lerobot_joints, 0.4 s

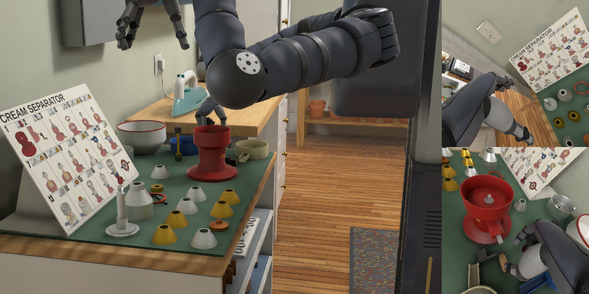R joints 77 69 -100 97 114 -45 -26, 476 -291 86, -30 15 -94, 71 69 -12, 23, tips 15 21 124, 15 73 125, 6 43 75, -10 40 66, -22 39 59. L joints 74 51 -29 119 68 -116 46, 485 272 420, 0 1 -100, -100 0 0, 96, tips 15 12 123, 21 -106 124, 4 -106 125, -13 -107 122, -28 -104 102. Torso joints 708. Base. Camera 156 1319 517, 18 -95 -27, -98 -19 0
{"right_j1.pos": 77.2, "right_j2.pos": 69.5, "right_j3.pos": -100.4, "right_j4.pos": 96.8, "right_j5.pos": 114.4, "right_j6.pos": -45.2, "right_j7.pos": -25.9, "right_grip.pos": 24, "right_thumb_x.pos": 14.9, "right_thumb_y.pos": 20.7, "right_thumb_z.pos": 124.1, "right_index_x.pos": 15.2, "right_index_y.pos": 73.3, "right_index_z.pos": 125.1, "right_middle_x.pos": 6.2, "right_middle_y.pos": 43.4, "right_middle_z.pos": 74.6, "right_ring_x.pos": -9.8, "right_ring_y.pos": 40.2, "right_ring_z.pos": 66.5, "right_little_x.pos": -21.6, "right_little_y.pos": 39.1, "right_little_z.pos": 59.5, "left_j1.pos": 74.2, "left_j2.pos": 50.9, "left_j3.pos": -28.9, "left_j4.pos": 119.1, "left_j5.pos": 68.0, "left_j6.pos": -116.5, "left_j7.pos": 45.6, "left_grip.pos": 100, "left_thumb_x.pos": 15.0, "left_thumb_y.pos": 12.0, "left_thumb_z.pos": 123.1, "left_index_x.pos": 21.1, "left_index_y.pos": -105.7, "left_index_z.pos": 124.2, "left_middle_x.pos": 4.0, "left_middle_y.pos": -106.2, "left_middle_z.pos": 125.3, "left_ring_x.pos": -12.6, "left_ring_y.pos": -106.9, "left_ring_z.pos": 121.5, "left_little_x.pos": -28.2, "left_little_y.pos": -104.4, "left_little_z.pos": 102.2, "t1.pos": 708.3, "forward.pos": 0.0, "left.pos": 0.0, "turn_left.pos": 0.0}

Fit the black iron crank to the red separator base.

{"right_j1.pos": 79.5, "right_j2.pos": 74.3, "right_j3.pos": -105.7, "right_j4.pos": 109.8, "right_j5.pos": 82.5, "right_j6.pos": -34.0, "right_j7.pos": 12.6, "right_grip.pos": 24, "right_thumb_x.pos": 15.0, "right_thumb_y.pos": 20.0, "right_thumb_z.pos": 124.2, "right_index_x.pos": 14.8, "right_index_y.pos": 73.3, "right_index_z.pos": 125.1, "right_middle_x.pos": 6.1, "right_middle_y.pos": 43.6, "right_middle_z.pos": 73.8, "right_ring_x.pos": -9.9, "right_ring_y.pos": 40.2, "right_ring_z.pos": 66.2, "right_little_x.pos": -21.2, "right_little_y.pos": 39.2, "right_little_z.pos": 58.7, "left_j1.pos": 74.0, "left_j2.pos": 50.9, "left_j3.pos": -28.8, "left_j4.pos": 119.2, "left_j5.pos": 68.0, "left_j6.pos": -116.3, "left_j7.pos": 45.6, "left_grip.pos": 100, "left_thumb_x.pos": 15.0, "left_thumb_y.pos": 12.0, "left_thumb_z.pos": 123.1, "left_index_x.pos": 21.1, "left_index_y.pos": -105.7, "left_index_z.pos": 124.2, "left_middle_x.pos": 4.0, "left_middle_y.pos": -106.2, "left_middle_z.pos": 125.3, "left_ring_x.pos": -12.6, "left_ring_y.pos": -106.9, "left_ring_z.pos": 121.5, "left_little_x.pos": -28.2, "left_little_y.pos": -104.4, "left_little_z.pos": 102.2, "t1.pos": 709.1, "forward.pos": 0.0, "left.pos": 0.0, "turn_left.pos": 0.0}
